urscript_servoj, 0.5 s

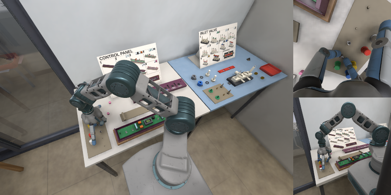R joints 34 -89 47 87 0 47 -18, 452 276 26, 0 0 -100, 29 96 0, 16, tips 0 -18 158, 124 0 138, 0 18 158, -124 0 138. Torso joints 591. Base. Head -23 52. Camera 9 134 756, 56 -24 -79, -39 -92 0
servoj([0.5937, -1.5596, 0.8125, 1.5120, -0.0031, 0.8200, -0.3101])
rq_move(229)
set_thumb([0.000, -0.018, 0.158])
set_index([0.124, 0.000, 0.138])
set_middle([0.000, 0.018, 0.158])
set_ring([-0.124, 0.000, 0.138])
set_torso([0.591])
set_base([0.000, 0.000, 0.0000])
set_head([-0.3968, 0.9152])

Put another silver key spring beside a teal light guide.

rq_move(255)
set_thumb([0.000, -0.009, 0.158])
set_index([0.124, 0.000, 0.139])
set_middle([0.000, 0.008, 0.157])
set_ring([-0.124, 0.000, 0.139])
set_base([0.000, 0.000, 0.0001])
set_head([-0.3947, 0.9152])
